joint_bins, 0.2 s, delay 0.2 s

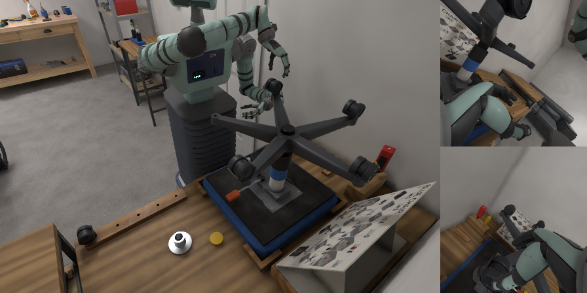R joints 121 16 -66 92 112 -117 138, 395 169 489, 2 9 -100, 100 7 2, 68, tips 13 -2 104, 18 79 105, 3 79 106. L joints -12 15 2 128 124 -89 43, 269 104 268, -42 -90 -8, -91 42 0, 50, tips 12 -8 105, 18 -71 105, 3 -70 105. Torso joints 238. Base. Camera 1055 -439 839, -68 36 -64, 49 87 -3

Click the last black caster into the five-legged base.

119 150 127 150 129 129 125 200 128 128 128 128 128 128 128 129 128 128 128 128 128 128 128 128 159 128 128 128 128 128 128 128 128 128 128 128 128 128
